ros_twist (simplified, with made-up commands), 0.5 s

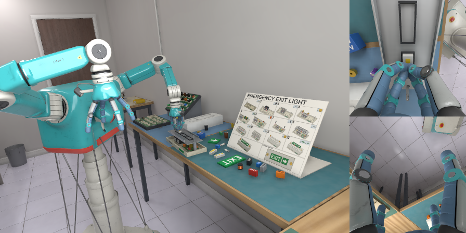R 381 -395 311, 1 1 -100, 64 77 1, 126, tips 0 -73 123, 72 0 123, 0 72 123, -72 0 123. L 427 230 88, 0 1 -100, -15 -99 -1, 0, tips 0 6 124, 8 0 124, 0 -6 124, -8 0 124. Base. Camera 756 -1018 486, -26 94 -25, 97 23 -11

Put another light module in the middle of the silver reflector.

right_twist: {linear: {x: 0.001, y: 0.000, z: 0.000}, angular: {x: 0.00, y: 0.00, z: 0.00}}
right_gripper: {position: 0.126}
right_thumb: {thumb_x: 0.000, thumb_y: 0.000, thumb_z: 0.000}
right_index: {index_x: 0.000, index_y: 0.000, index_z: 0.000}
right_middle: {middle_x: 0.000, middle_y: 0.000, middle_z: 0.000}
right_ring: {ring_x: 0.000, ring_y: 0.000, ring_z: 0.000}
left_twist: {linear: {x: 0.013, y: -0.021, z: 0.067}, angular: {x: 0.00, y: -0.02, z: 0.00}}
left_gripper: {position: 0.049}
left_thumb: {thumb_x: 0.000, thumb_y: 0.064, thumb_z: 0.005}
left_index: {index_x: 0.063, index_y: 0.000, index_z: 0.006}
left_middle: {middle_x: 0.000, middle_y: -0.070, middle_z: 0.006}
left_ring: {ring_x: -0.067, ring_y: 0.000, ring_z: 0.007}
cmd_vel: {linear: {x: 0.000, y: 0.000}, angular: {z: 0.000}}
